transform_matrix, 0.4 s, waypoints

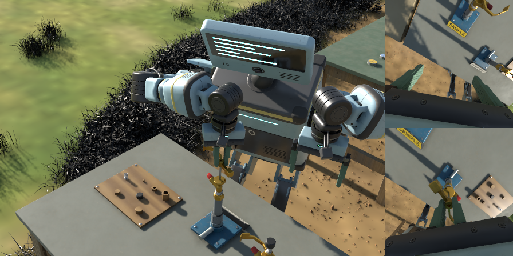R 457 -3 1106, 1 0 -100, 54 -84 1, 16. L 461 258 1165, 0 0 -100, 0 -100 0, 110. Base. Camera 1371 334 1914, -74 -35 -58, -43 90 2
right matrix: 0.841 0.541 0.008 0.457 0.541 -0.841 -0.004 -0.003 0.005 0.007 -1.000 1.106; gripper: 0.016
left matrix: 1.000 0.000 0.001 0.461 0.000 -1.000 -0.001 0.258 0.001 0.001 -1.000 1.165; gripper: 0.110
base: 0.000 0.000 0.000

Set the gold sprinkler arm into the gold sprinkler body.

right matrix: 0.597 0.802 0.009 0.458 0.802 -0.597 0.001 -0.003 0.006 0.006 -1.000 1.101; gripper: 0.001
